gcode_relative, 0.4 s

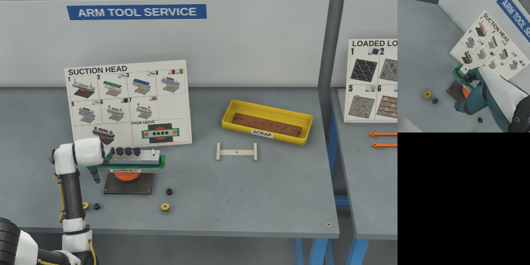R 479 -269 147, 0 0 -100, 98 18 0, 50, tips 15 14 125, 24 79 126, 7 79 126, -10 40 66, -22 39 59. Base. Camera -596 -686 1379, 71 6 -70, 4 -100 -5

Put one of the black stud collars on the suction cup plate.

G91 G1 X-24.8 Y19.6 Z-81.7 A0.3 B-0.3 C6.9 S49.2
